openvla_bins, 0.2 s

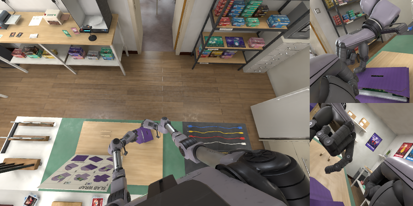R -117 209 958, -57 14 81, -79 -38 -49, 7, tips 15 20 108, 22 42 64, 5 40 64, -11 38 59, -27 36 54. L -157 305 912, 36 32 88, -53 84 -10, 0, tips 19 -31 125, 22 -42 64, 5 -40 63, -13 -75 121, -27 -36 54. Base. Camera 1026, 0 -33 -94

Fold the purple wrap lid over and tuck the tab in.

128 128 128 128 128 128 21 128 128 128 128 128 128 128 128 128 128 128 128 128 128 128 128 128 128 128 128 128 0 128 128 128 128 130 133 128 128 128 128 128 128 128 128 128 128 128 128
